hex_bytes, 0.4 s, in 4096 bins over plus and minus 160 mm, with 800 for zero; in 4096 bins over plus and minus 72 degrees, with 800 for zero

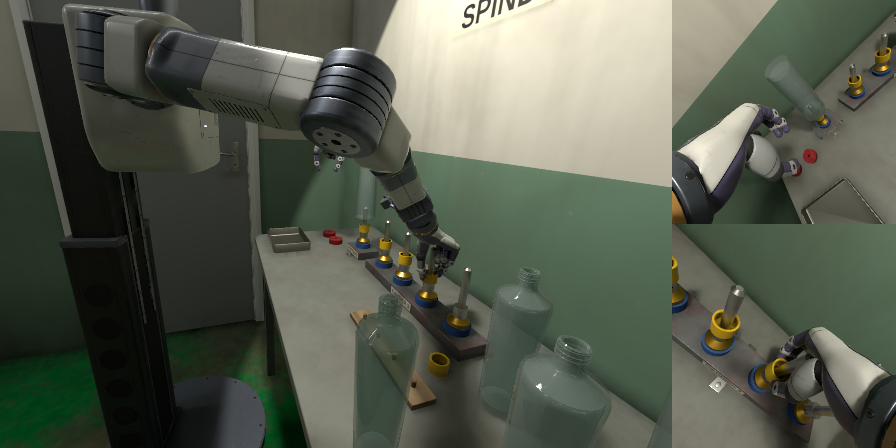R 251 331 685, 2 100 1, 87 -2 49, 31, tips 15 22 124, 24 68 125, 6 67 125, -10 43 56, -22 41 51. L -25 133 1096, 0 100 0, -99 0 -14, 44, tips 16 -17 124, 24 -76 125, 6 -77 125, -10 -40 66, -21 -39 59. Base. Camera 1166, 1 30 95, 100 -4 0

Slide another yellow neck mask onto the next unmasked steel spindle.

8008037C58008008009C57EB6E683180C8B382480289D828800800800800800800800800800800800800896800800800800800800800800800800800800800800800800800800
